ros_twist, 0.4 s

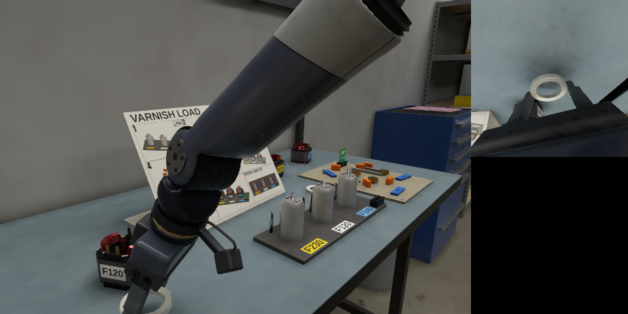R 518 -344 35, 38 -13 -91, 32 95 0, 69. Base. Camera 413 41 331, -5 -97 -25, -100 5 0

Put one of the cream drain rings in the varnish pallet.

twist: {linear: {x: -0.158, y: -0.138, z: 0.092}, angular: {x: 0.00, y: -0.01, z: -0.31}}
gripper: {position: 0.055}
cmd_vel: {linear: {x: 0.000, y: 0.000}, angular: {z: 0.000}}
